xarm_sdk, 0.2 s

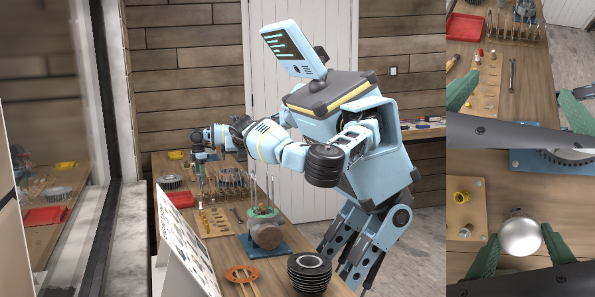R 500 -621 61, -1 0 -100, -26 97 0, 56. L 439 48 310, -12 -78 -62, -99 17 -1, 110. Base. Camera 774 1438 672, -19 -96 -23, -98 21 -6
right.set_servo_cartesian([500.0, -620.5, 60.6, 180.0, -0.7, -165.0])
right.set_gripper_position(434)
left.set_servo_cartesian([438.6, 48.1, 309.6, -178.6, -51.9, -100.7])
left.set_gripper_position(848)
base.move(0.0, 0.0, 0.0)

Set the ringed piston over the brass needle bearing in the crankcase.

right.set_servo_cartesian([506.0, -607.5, 80.6, 180.0, -0.6, -165.0])
right.set_gripper_position(357)
left.set_servo_cartesian([438.4, 48.3, 309.6, -178.6, -52.0, -100.7])
base.move(0.0, 0.1, 0.0)
